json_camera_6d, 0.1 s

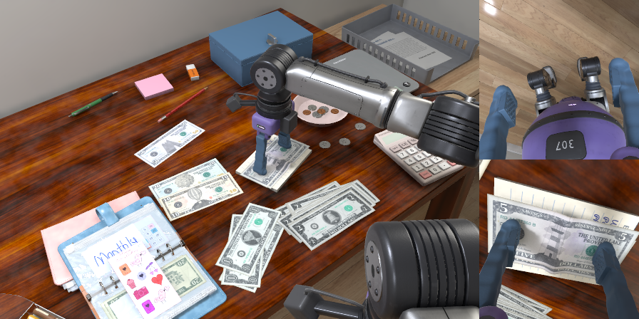R 68 -11 1034, 3 72 69, 58 -57 58, 80. L 135 228 488, 4 73 68, 14 -68 72, 100. Camera 725, -4 -73 -68
{"right": {"position": [0.068, -0.011, 1.034], "rotation": [-0.815, -0.383, 0.435, 0.579, -0.573, 0.580], "gripper": 0.080}, "left": {"position": [0.135, 0.228, 0.488], "rotation": [-0.989, -0.070, 0.127, 0.141, -0.681, 0.719], "gripper": 0.100}}

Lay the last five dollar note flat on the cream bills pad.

{"right": {"position": [0.066, -0.019, 1.015], "rotation": [-0.815, -0.383, 0.435, 0.579, -0.572, 0.581], "gripper": 0.080}, "left": {"position": [0.135, 0.228, 0.488], "rotation": [-0.989, -0.070, 0.128, 0.141, -0.680, 0.720], "gripper": 0.100}}
